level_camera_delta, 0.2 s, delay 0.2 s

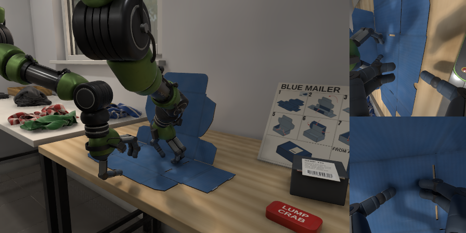R -15 324 806, 19 97 16, 73 -3 -69, 42, tips 0 -30 129, 12 28 130, -12 28 131. L -136 294 686, 45 74 50, -50 67 -55, 46, tips 0 32 129, 12 -30 131, -12 -31 130. Base. Camera 330, 0 21 98, 100 -1 0

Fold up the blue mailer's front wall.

R497512493498499499507t500494503i500500500m500502502 L509515509t500500500i500500500m500500500
